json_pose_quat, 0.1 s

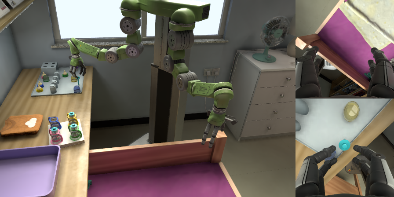R 274 -586 106, -1 0 -100, -100 -7 1, 43, tips 19 -29 147, 18 29 147, -18 29 147, -18 -29 147. L 253 568 194, 0 0 -100, 99 13 0, 126, tips 18 74 147, 18 -74 147, -18 -74 147, -18 74 147. Base. Camera 1141 926 977, -62 -56 -54, -68 73 3
{"right": {"position": [0.274, -0.586, 0.106], "rotation": [0.002, 0.732, -0.681, -0.003], "gripper": 0.043, "thumb": [0.019, -0.029, 0.147], "index": [0.018, 0.029, 0.147], "middle": [-0.018, 0.029, 0.147], "ring": [-0.018, -0.029, 0.147]}, "left": {"position": [0.253, 0.568, 0.194], "rotation": [0.001, -0.660, -0.752, 0.000], "gripper": 0.126, "thumb": [0.018, 0.074, 0.147], "index": [0.018, -0.074, 0.147], "middle": [-0.018, -0.074, 0.147], "ring": [-0.018, 0.074, 0.147]}, "base": [0.000, 0.000, 0.000]}

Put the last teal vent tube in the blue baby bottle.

{"right": {"position": [0.273, -0.585, 0.093], "gripper": 0.026, "thumb": [0.019, -0.017, 0.147], "index": [0.018, 0.018, 0.147], "middle": [-0.018, 0.018, 0.147], "ring": [-0.018, -0.018, 0.147]}}
